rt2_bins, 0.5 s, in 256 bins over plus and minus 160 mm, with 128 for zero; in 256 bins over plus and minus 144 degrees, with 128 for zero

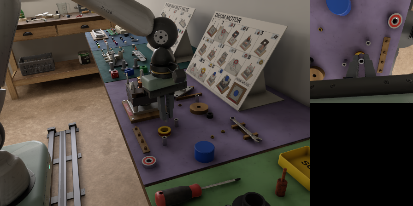R 493 20 85, 0 0 -100, -98 -18 0, 11. Camera 300 -566 442, 24 86 -46, 95 -30 -7

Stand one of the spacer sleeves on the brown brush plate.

0 145 217 178 128 128 128 255
